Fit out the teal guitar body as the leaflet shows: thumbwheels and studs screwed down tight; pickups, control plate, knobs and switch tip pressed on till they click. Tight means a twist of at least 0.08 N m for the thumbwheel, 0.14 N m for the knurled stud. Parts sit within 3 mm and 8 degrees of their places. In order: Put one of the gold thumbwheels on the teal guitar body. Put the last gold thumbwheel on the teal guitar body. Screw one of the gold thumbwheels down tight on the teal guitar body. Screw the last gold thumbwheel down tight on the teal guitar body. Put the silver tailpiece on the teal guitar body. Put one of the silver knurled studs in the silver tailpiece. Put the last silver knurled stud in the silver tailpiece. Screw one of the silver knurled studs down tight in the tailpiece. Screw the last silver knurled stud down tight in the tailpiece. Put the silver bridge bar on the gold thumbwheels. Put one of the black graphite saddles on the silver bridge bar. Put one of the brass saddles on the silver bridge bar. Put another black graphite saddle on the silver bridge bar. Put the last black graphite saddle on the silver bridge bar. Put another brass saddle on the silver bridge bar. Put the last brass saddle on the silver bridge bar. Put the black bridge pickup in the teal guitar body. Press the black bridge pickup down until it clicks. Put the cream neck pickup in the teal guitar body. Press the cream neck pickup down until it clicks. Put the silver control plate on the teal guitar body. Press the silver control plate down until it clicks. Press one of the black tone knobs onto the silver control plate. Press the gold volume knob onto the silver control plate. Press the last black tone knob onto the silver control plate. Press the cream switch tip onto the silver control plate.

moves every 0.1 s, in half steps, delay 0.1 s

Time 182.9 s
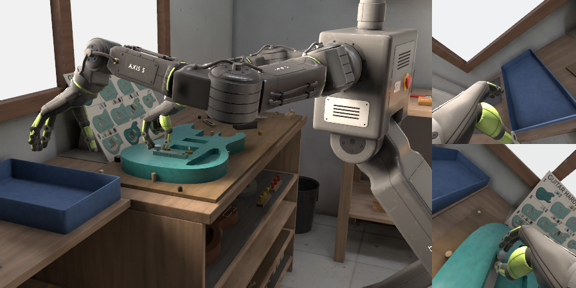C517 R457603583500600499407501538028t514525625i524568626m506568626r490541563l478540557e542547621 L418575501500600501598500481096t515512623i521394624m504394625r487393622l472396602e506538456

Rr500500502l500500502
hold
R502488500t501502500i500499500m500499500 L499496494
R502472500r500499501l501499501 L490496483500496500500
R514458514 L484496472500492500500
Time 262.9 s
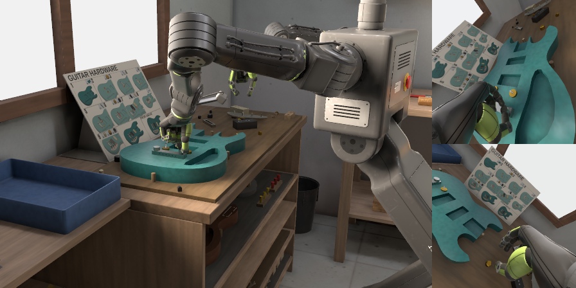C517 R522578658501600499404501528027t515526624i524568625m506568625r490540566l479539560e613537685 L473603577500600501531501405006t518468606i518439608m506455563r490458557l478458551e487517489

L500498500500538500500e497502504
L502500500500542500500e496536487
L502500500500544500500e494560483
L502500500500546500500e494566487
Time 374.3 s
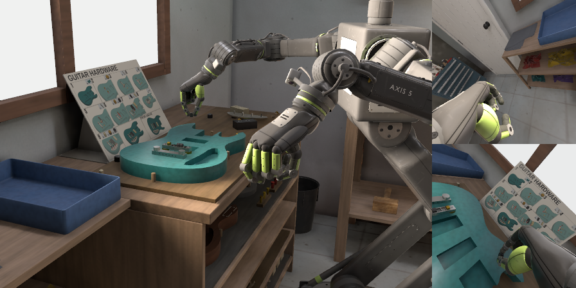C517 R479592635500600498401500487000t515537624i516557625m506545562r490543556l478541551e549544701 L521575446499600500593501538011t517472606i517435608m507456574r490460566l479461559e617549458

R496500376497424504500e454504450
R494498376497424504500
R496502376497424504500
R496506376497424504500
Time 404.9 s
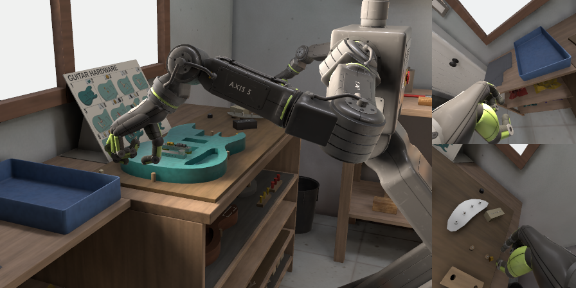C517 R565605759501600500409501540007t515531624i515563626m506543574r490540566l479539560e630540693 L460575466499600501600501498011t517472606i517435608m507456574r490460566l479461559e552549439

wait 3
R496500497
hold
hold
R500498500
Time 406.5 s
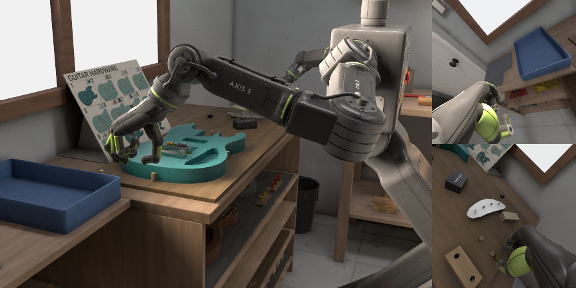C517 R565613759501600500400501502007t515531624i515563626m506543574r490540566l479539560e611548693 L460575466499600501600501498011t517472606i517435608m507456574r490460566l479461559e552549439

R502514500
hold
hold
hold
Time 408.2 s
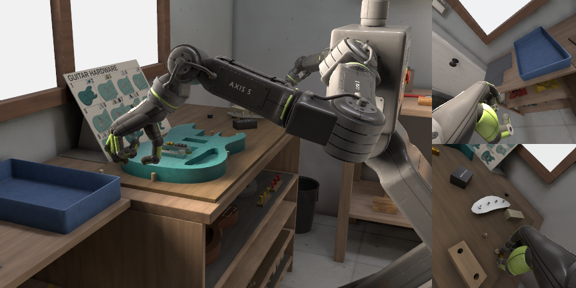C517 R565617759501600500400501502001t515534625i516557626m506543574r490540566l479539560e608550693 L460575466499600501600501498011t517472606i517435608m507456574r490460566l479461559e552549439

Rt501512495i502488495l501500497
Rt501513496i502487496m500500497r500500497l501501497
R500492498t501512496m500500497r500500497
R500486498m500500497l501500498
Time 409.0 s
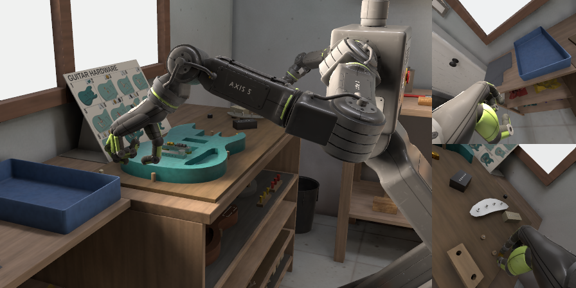C517 R565611759501600500400501502000t515536624i516556626m507544568r490540559l479540554e614545694 L460575466499600501600501498011t517472606i517435608m507456574r490460566l479461559e552549439

R490424481500496500500m500500497r500501498l500501498
R481426461500492500500
R462442433498488500500
R449460409498484500500t500512496m500501498r499501499l500501499
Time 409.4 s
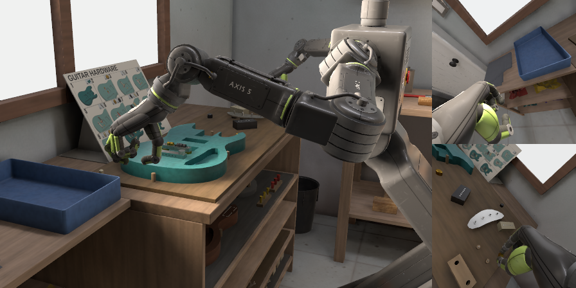C517 R562596753501600500400501498000t515536624i516556626m507544565r491541557l479541552e625538694 L460575466499600501600501498011t517472606i517435608m507456574r490460566l479461559e552549439

R439478393498482502500
R436490387498480502500
R436498385498480500500r500502499
R436500387498480500500e498494502
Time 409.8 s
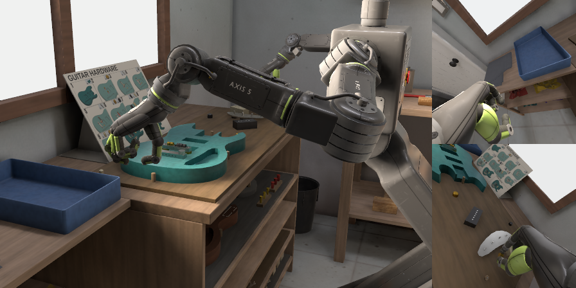C517 R549592730501600499401501484000t515536624i516556626m507545563r490542556l478541551e631537693 L460575466499600501600501498011t517472606i517435608m507456574r490460566l479461559e552549439

R436500387498480502500e487494504
R434498386498480502500
R436498385498480502500
R436498387498480502500
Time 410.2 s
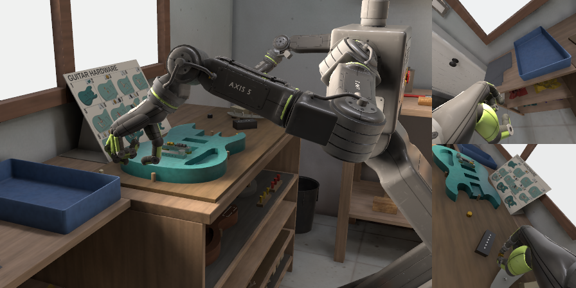C517 R534592706500600498405500470000t515536624i516556626m507545563r490543556l478541551e626537694 L460575466499600501600501498011t517472606i517435608m507456574r490460566l479461559e552549439

R436500387500480502500
R436498387500480502500e441502504
R436498387498480502500e433500501
R436498389498480502500e424500498
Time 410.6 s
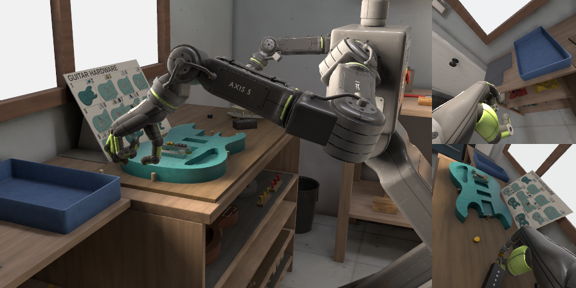C517 R520592681500600498410499456000t515536624i516556626m507545563r490543556l478541551e613538695 L460575466499600501600501498011t517472606i517435608m507456574r490460566l479461559e552549439

R438500389498480502500
R438498387500480502500
R438498387500480502500
R438498389500480502500e405504473
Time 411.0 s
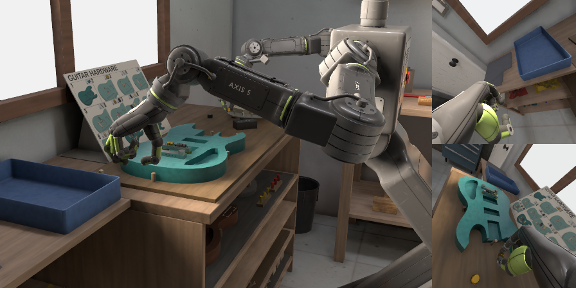C517 R506592656499600497418498442000t515536624i516556626m507545563r490543556l478541551e594539692 L459575466499600501600501498011t517472606i517435608m507456574r490460566l479461559e552549439

R438498389498480502500e402502465
R438498389498480502500e401498457
R440498389500480502500
R440498389500480502500
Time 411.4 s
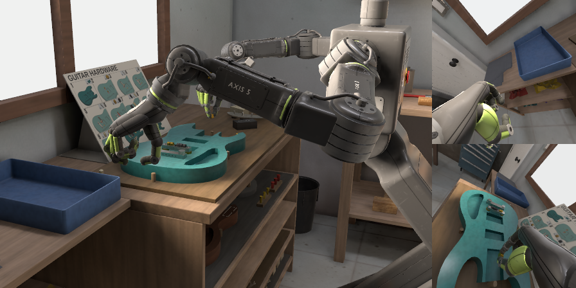C517 R492592632500600495428497431000t515536624i516556626m507545563r490543556l478541551e573539683 L459576466499600501600501498011t517472606i517435608m507456574r490460566l479461559e552549439

R438498389498480502500
R438498389498480502500e412506420
R440502389499482504500e415508410
R443510394499482504500e426512406
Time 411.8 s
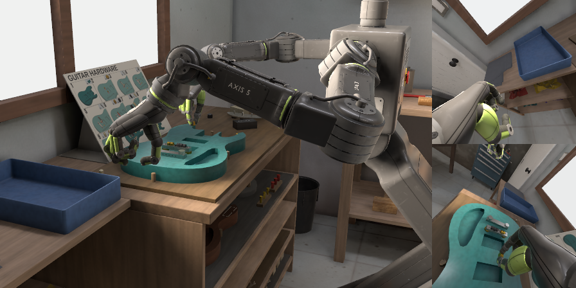C517 R478592607500600495439496421000t515536624i516556626m507545563r490543556l478541551e553541666 L459575466499600501600501498011t517472606i517435608m507456574r490460566l479461559e552549439

R458524418499486504500
R473530448500490502500
R487526478
R499518496
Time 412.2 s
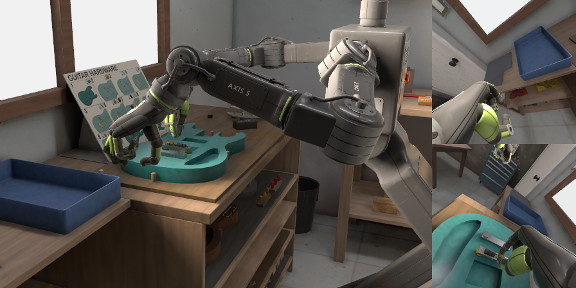C517 R469598591500600495447495415000t515536624i516556626m507545563r490543556l478541551e545545652 L459575466499600501600501498011t517472606i517435608m507456574r490460566l479461559e552549439

R502508502
R504502503500500502500
hold
hold
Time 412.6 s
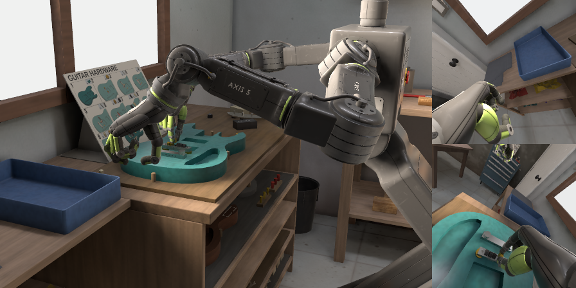C517 R469600591499600495447495415000t515536624i516556626m507545563r490543556l478541551e545546653 L459575466499600501600501498011t517472606i517435608m507456574r490460566l479461559e552549439

hold
hold
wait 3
R504498503500490500500
R503500504500482502500
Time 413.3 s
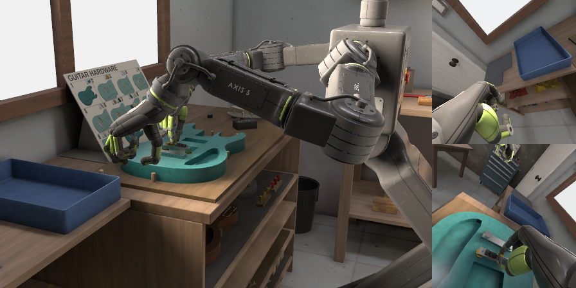C517 R469600592499600495450495414000t515536624i516556626m507545563r490543556l478541551e545547652 L459575466499600501600501498011t517472606i517435608m507456574r490460566l479461559e552549439

R504504503
R502506500500496500500
R502504500
R502502500
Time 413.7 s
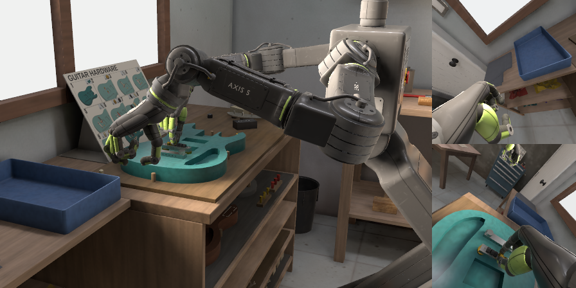C517 R469602592499600494455495411000t515536624i516556626m507545563r490543556l478541551e544548651 L459575466499600501600501498011t517472606i517435608m507456574r490460566l479461559e552549439

R504502501
R504502501
R502504502
R502504502
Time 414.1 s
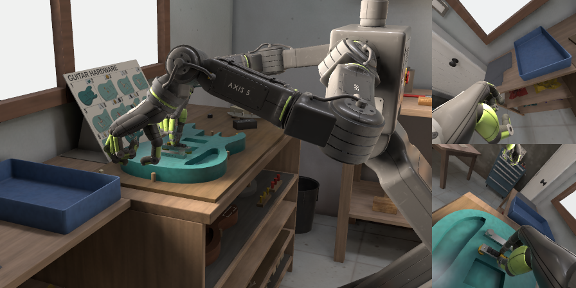C517 R469603592499600494455495411000t515536624i516556626m507545563r490543556l478541551e544549651 L459575466499600501600501498011t517472606i517435608m507456574r490460566l479461559e552549439

hold
hold
hold
Rt500506498i501493498
Rt500499500i500499500
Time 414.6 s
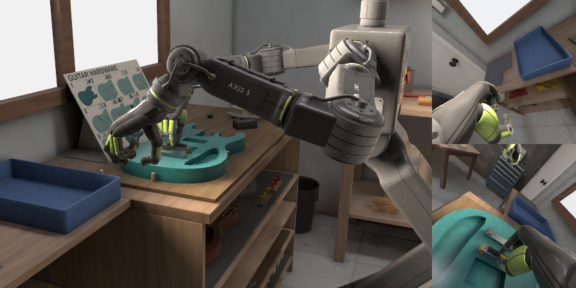C517 R469603592499600494455495411000t515536624i516556626m507545563r490543556l478541551e544549651 L459575466499600501600501498011t517472606i517435608m507456574r490460566l479461559e552549439

Rt500498500i500502500
Rt500496500i500504500
Rt500496500i500504500
hold
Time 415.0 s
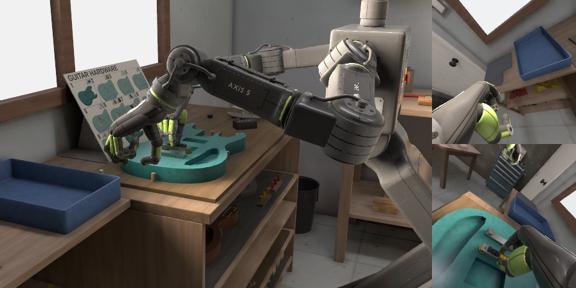C517 R469603592499600494455495411004t515533624i516559626m507545563r490543556l478541551e544549651 L459575466499600501600501498011t517472606i517435608m507456574r490460566l479461559e552549439

R502496500t500499500i499503500m500500502r500499502l500499502
R502494500m500500504r500498506l501498505
R504482501m500499504r500498504l500499504
R504470501m500499507r500497504
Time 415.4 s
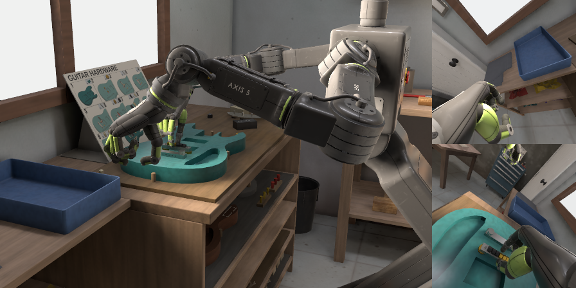C517 R469602592499600494455495411008t515531624i515563626m507545566r490542559l478540554e544548651 L459575466499600501600501498011t517472606i517435608m507456574r490460566l479461559e552549439

R502464500t500499500m500500505r500498504l500500502
R502464500
R504476503m499500502
Rm499500502r500500502l500500502
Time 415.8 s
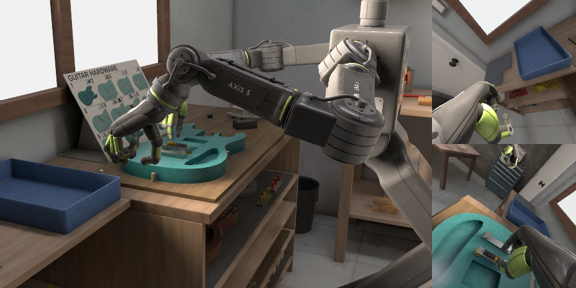C517 R469596592499600494455494411009t515530624i515563626m507544571r490539564l478540557e544545652 L459575466499600501600501498011t517472606i517435608m507456574r490460566l479461559e552549439

hold
R502498500m500500502r500501501
Rr500501501l501500501
hold
Rt500499501i500502500m500500501
Rt500490502i500513502m499500511
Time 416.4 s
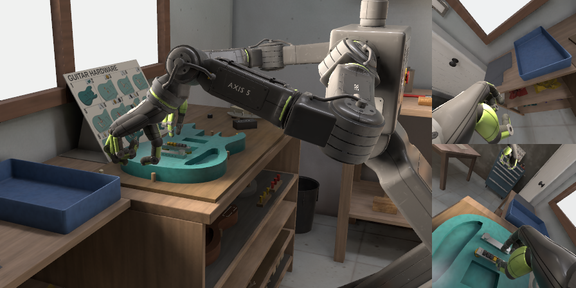C517 R469595592499600494455495411008t515530624i515563626m506544574r490540566l479540559e544545652 L459575466499600501600501498011t517472606i517435608m507456574r490460566l479461559e552549439

Rt500476503i503527502m498514535
Rt501468500i506535499m498537547
Rt500467497i506526498m499558539l500499501
Ri506518496m502544518
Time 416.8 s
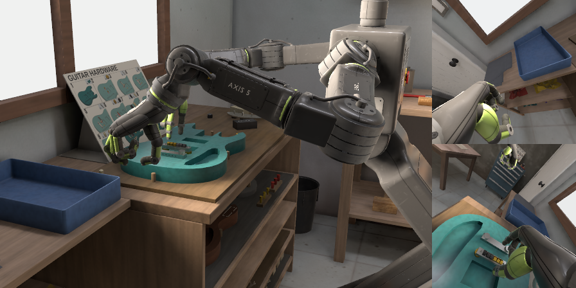C517 R469595592499600494455495411060t515504627i519594627m504565616r490540566l479540559e544545652 L459575466499600501600501498011t517472606i517435608m507456574r490460566l479461559e552549439

Rm502530503
Rm502512499
hold
hold
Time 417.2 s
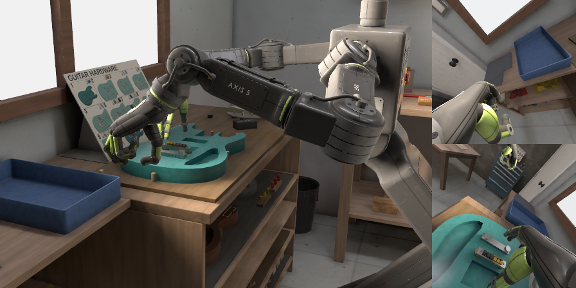C517 R469595592499600494455495411096t515488623i523606624m506605626r490540566l479539560e544545652 L459575466499600501600501498011t517472606i517435608m507456574r490460566l479461559e552549439

Rm500501500
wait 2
R512488518500504500500t500504501i500496501m500496500e510486519
R523482541500508500500e523482543
R539482574500514500500e541484570
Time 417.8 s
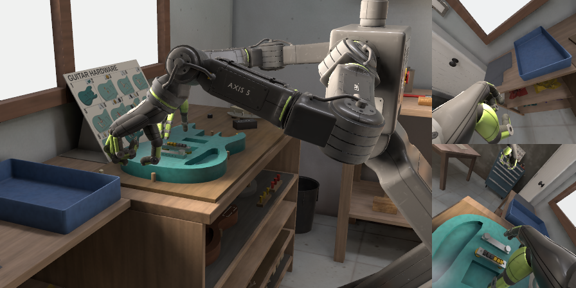C517 R470594594499600495453495412096t515490623i523604625m506604625r490540566l479539560e547543657 L459575466499600501600501498011t517472606i517435608m507456574r490460566l479461559e552549439

R554490598500518498500e563490587
R564492615500522498500e579490593
R565496619500524498500e586492586
R565498621502524498500e591494576
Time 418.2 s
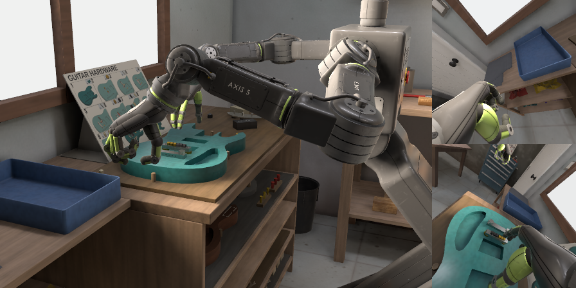C517 R482592616499600495441495420095t515492624i523602625m506602625r490540566l479539560e563541676 L459575466499600501600501498011t517472606i517435608m507456574r490460566l479461559e552549439

R567498620502522498500e596494567
R567498622500522498500e597494557
R565498621501524496500e597492547
R565500621503524496500e592496536
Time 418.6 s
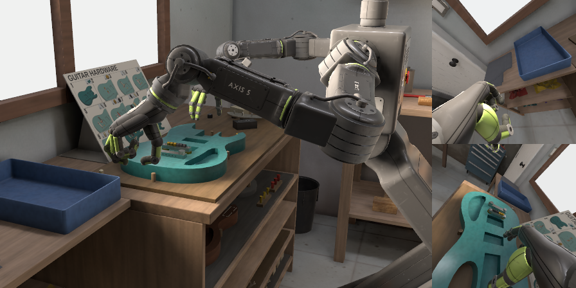C517 R496592642499600496427496431095t515492624i523602625m506602625r490540566l479539560e585540689 L459575466499600501600501498011t517472606i517435608m507456574r490460566l479461559e552549439

R565498621502524498500e595492531
R567500622502522498500
R567498622500522498500
R565496621500524498500
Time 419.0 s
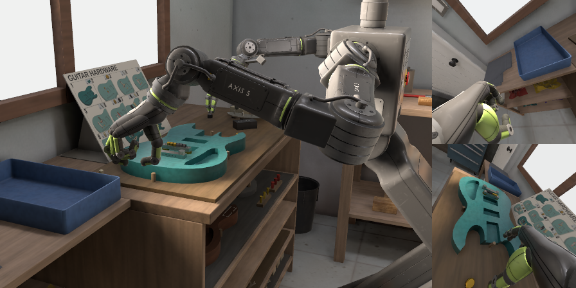C517 R510592668500600498416499445095t515492624i523602625m506602625r490540566l479539560e605539694 L459575466499600501600501498011t517472606i517435608m507456574r490460566l479461559e552550439

R565506621502524498500
R560520613502522498500e563496500
R553536600502520498500e542498500
R535544569502514500500
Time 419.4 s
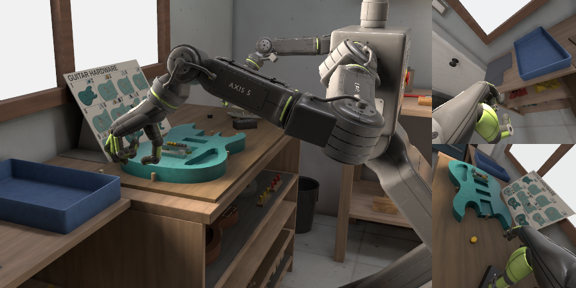C517 R523595693500600499408500460095t515492624i523602625m506602625r490540566l479539560e618539694 L460575466499600501600501498011t517472606i517435608m507456574r490460566l479461559e552549439

R521548537
R508536515502502500500
R501524504
R500510500
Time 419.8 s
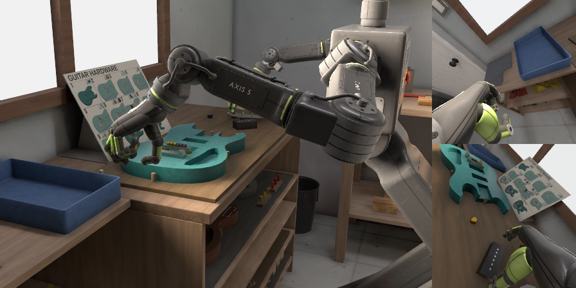C517 R527604701500600500406500465095t515492624i523602625m506602625r490540566l479539560e620541694 L460575466499600501600501498011t517472606i517435608m507456574r490460566l479461559e552549439

hold
hold
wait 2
R498498498
hold
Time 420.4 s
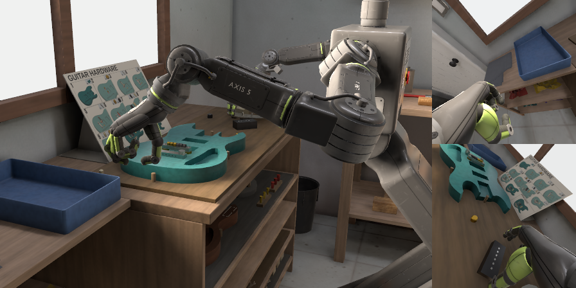C517 R527605700500600500406500465095t515492624i523602625m506602625r490540566l479539560e620541694 L460575466499600501600501498011t517472606i517435608m507456574r490460566l479461559e552549439

hold
hold
R502514502
R502528502
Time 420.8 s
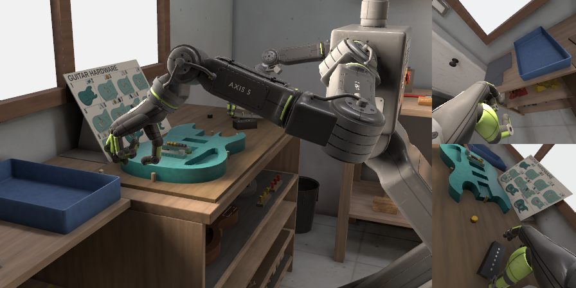C517 R527606700500600500406500465095t515492624i523602625m506602625r490540566l479539560e619541694 L460575466499600501600501498011t517472606i517435608m507456574r490460566l479461559e552549439

R500534500
R500532500
R502524500
R502512500
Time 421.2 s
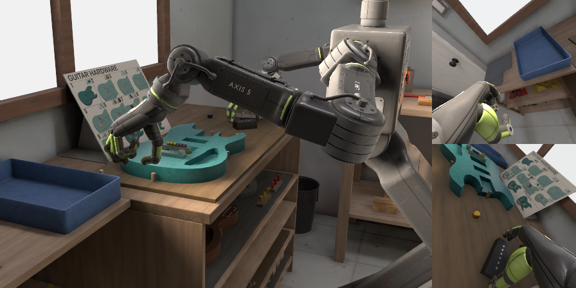C517 R527613701501600500406500465095t515492624i523602625m506602625r490540566l479539560e618543694 L460575466499600501600501498011t517472606i517435608m507456574r490460566l479461559e552549439

hold
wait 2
R500500500t500506501i500493501m500495500
hold
Rt500506500i500494500m500495500
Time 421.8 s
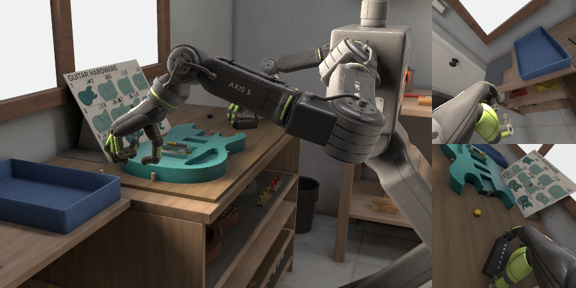C517 R527613700500600500406500465087t515496625i523597626m506599625r490540566l479539560e618544694 L460575466499600501600501498011t517472606i517435608m507456574r490460566l479461559e552549439

Rt500504500i500497500m500495500
Rt500498500i500497500m500495500
Ri500501500m500495500
Rt500505501i500499500m500499500
Rt501515501i500495501m500496500r500500498l500501498
Rt501523501i500490501m500492500r500500497l501500497
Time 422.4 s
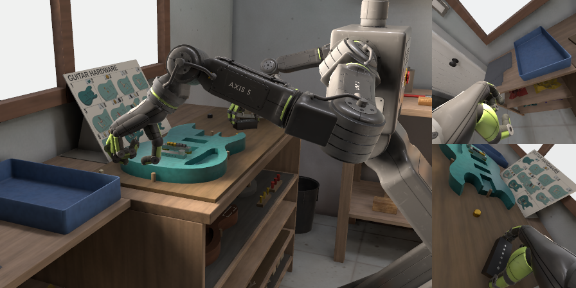C517 R527614700500600500406500465083t515497625i523595626m506594625r490540566l479539560e618544694 L460575466499600501600501498011t517472606i517435608m507456574r490460566l479461559e552549439

Rt501521500i500489501m500489499
Rt500520500m500488499r500500497l501501497
Rt500519500r500500497l501500497
hold
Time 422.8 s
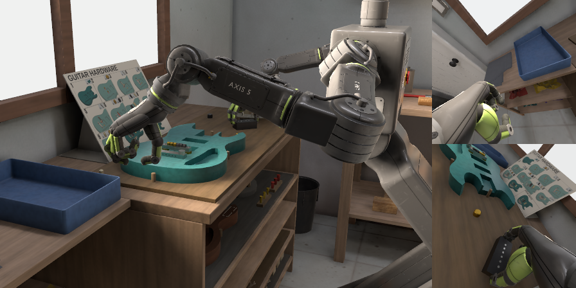C517 R527614701500600500406500465079t515500625i524594626m506594625r490540562l479540555e618544694 L460575466499600501600501498011t517472606i517435608m507456574r490460566l479461559e552549439

Rr500500497l500500498
hold
Rr500501497l500500498
R502492500
R502486500i499490501l500501498
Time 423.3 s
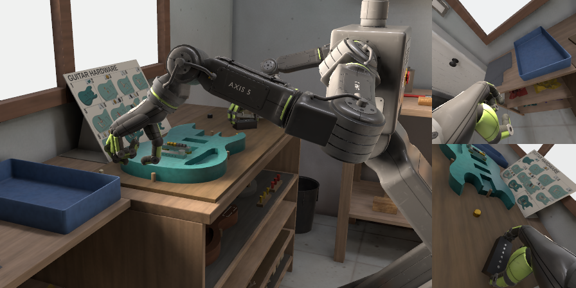C517 R527613700500600500406500465079t515500625i524594626m507594625r491541558l479539553e618544694 L460575466499600501600501498011t517472606i517435608m507456574r490460566l479461559e552549439

R500474500r499501498
R500462500
R500444500
R500432498r500502499l500501499
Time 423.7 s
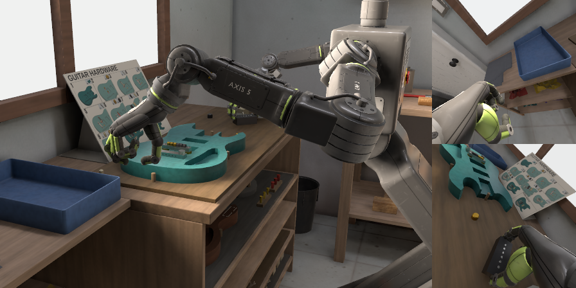C517 R527606701500600500406500465079t515500625i524594626m506594625r490541556l479541551e619542694 L460575466499600501600501498011t517472606i517435608m507456574r490460566l479461559e552549439

R492424483498502500500
R483426463498508500500e500476502
R466442433500514500500
R453458409500520498500
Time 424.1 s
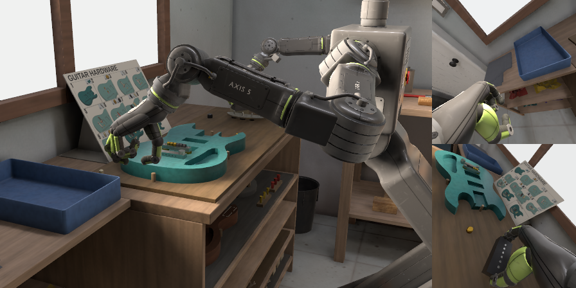C517 R523591693500600500405500470079t515500625i524594626m506594625r490543556l478542550e619537694 L460575466499600501600501498011t517472606i517435608m507456574r490460566l479461559e552549439

R445478394500524498500
R442490389500526500500
R440496385500526502500e430492497
R442496386500526502500
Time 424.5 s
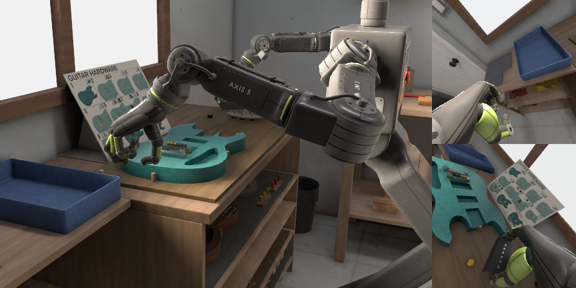C517 R510589669501600500401501488079t515500625i524594626m506594625r490543556l478542550e606536694 L459575466499600501600501498011t517472606i517435608m507456574r490460566l479461559e552549439

R442496386500526500500
R442498386500526500500
R442498388500526502500
R444498388500526502500e382500446
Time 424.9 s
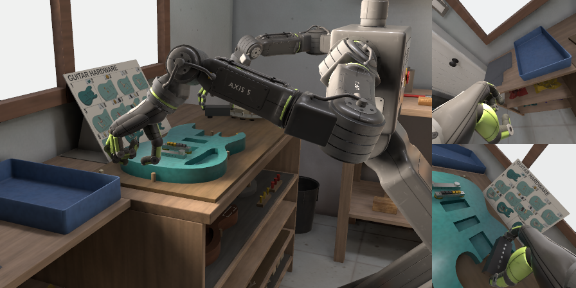C517 R497589644501600500400501506079t515500625i524594626m506594625r490543556l478542550e583537688 L459575466499600501600501498011t517472606i517435608m507456574r490460566l479461559e552549439

R444498388498528500500e380496432
R444496388500528500500e387498423
R444498388500526502500e393502409
R444502388500524502500e400502398
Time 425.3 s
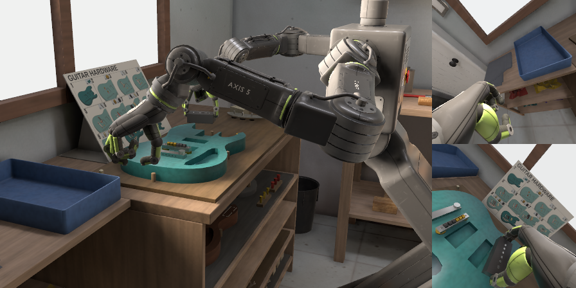C517 R484589620501600500403501526079t515500625i524594626m506594625r490543556l478542550e558536672 L459575466499600501600501498011t517472606i517435608m507456574r490460566l479461559e552548439

R449516395500524502500e415512394
R456528407500520502500e433518398 Le498502500
R473538444500512502500
R492546481
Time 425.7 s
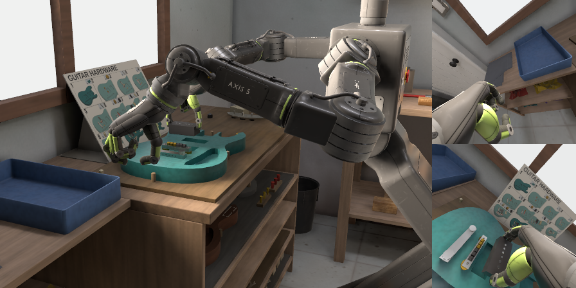C517 R474595600501600500408501540079t515500625i524594626m506594625r490543556l478542550e544540653 L459576466500600501600500498011t517472606i517435608m507456574r490460566l479461559e552549439

R502530500
R503522504500500500500
hold
hold
